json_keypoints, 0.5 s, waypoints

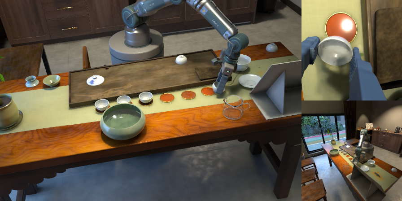R 645 128 -1, -21 -22 -95, -76 64 2, 65. Base. Camera 1690 -800 977, -70 36 -61, 50 86 -6
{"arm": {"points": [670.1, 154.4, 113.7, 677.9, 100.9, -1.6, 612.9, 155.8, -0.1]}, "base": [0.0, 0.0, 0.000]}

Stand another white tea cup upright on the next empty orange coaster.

{"arm": {"points": [668.6, 150.6, 149.2, 672.7, 101.4, 33.7, 616.3, 150.2, 35.0]}}
